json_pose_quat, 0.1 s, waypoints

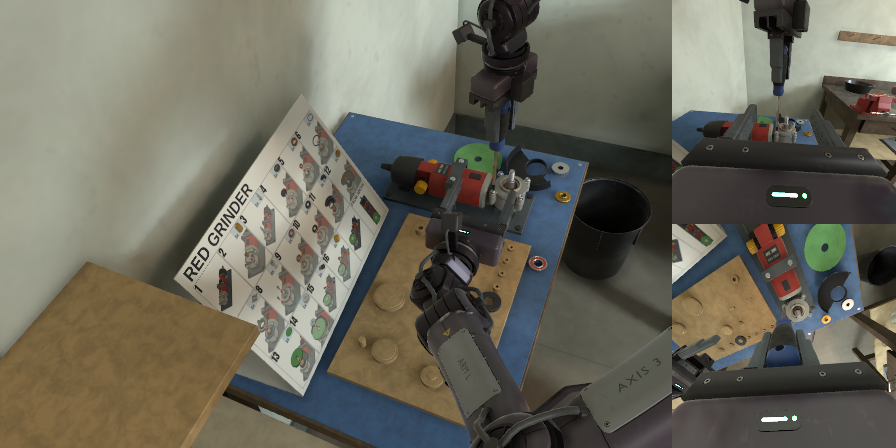R 421 -174 225, -5 3 -100, -37 -93 -1, 33. L 412 -53 192, 0 -100 1, -100 0 0, 75. Base. Camera 269 607 898, 36 -55 -75, -90 -43 -12
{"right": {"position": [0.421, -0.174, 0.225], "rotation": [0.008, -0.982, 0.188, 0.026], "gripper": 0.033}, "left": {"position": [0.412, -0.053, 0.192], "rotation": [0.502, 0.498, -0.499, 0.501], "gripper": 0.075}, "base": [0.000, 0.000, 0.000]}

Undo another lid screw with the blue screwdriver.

{"right": {"position": [0.421, -0.174, 0.226], "rotation": [0.016, -0.786, 0.618, 0.017], "gripper": 0.000}, "left": {"position": [0.412, -0.054, 0.192], "rotation": [0.500, 0.499, -0.502, 0.499]}, "base": [0.001, 0.000, 0.000]}
